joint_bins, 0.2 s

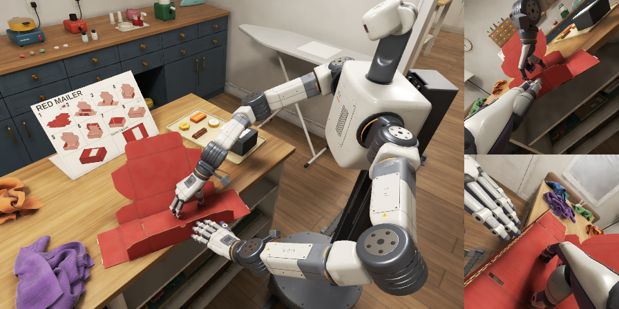R joints 63 2 -81 68 40 -56 38, 607 134 837, 1 0 -100, 83 55 1, 67, tips 11 6 124, 23 89 126, 6 88 125, -10 41 63, -22 39 57. L joints 92 70 -132 103 -5 10 78, 498 289 831, 18 -19 -96, -64 72 -26, 30, tips 56 -103 74, 27 -143 97, 5 -154 102, -17 -145 98, -40 -123 85. Torso joints 703. Base. Camera 512 856 1683, -4 -77 -63, -100 1 5

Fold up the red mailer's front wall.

128 128 129 128 128 127 127 185 128 128 128 128 128 128 128 128 128 128 128 129 128 128 129 176 132 93 129 70 145 193 81 128 128 128 128 128 128 128 128 128 128 128 128 128 128 128 126 128 128 128
